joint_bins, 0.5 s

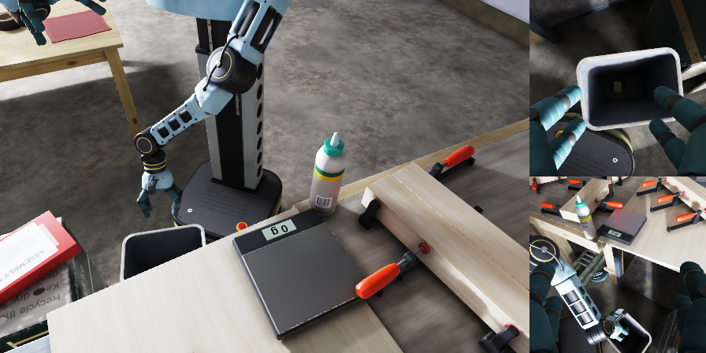R joints 45 40 -19 124 -86 83 -101, 425 -67 1216, 18 81 -56, 97 -25 -5, 112, tips 19 -66 131, 19 66 131, -19 66 131, -19 -66 131. L joints 41 -9 -109 41 -147 56 19, 410 -10 644, 31 14 -94, 41 -91 0, 65, tips 19 41 131, 19 -41 131, -19 -41 131, -19 40 131. Torso joints 770. Camera 926 486 1511, -64 -22 -74, -34 94 2

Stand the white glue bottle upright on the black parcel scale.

128 128 128 128 128 128 128 255 128 128 128 128 128 128 128 128 128 128 128 128 129 129 127 130 128 128 129 150 128 128 128 128 128 128 128 128 128 128 128 128 162
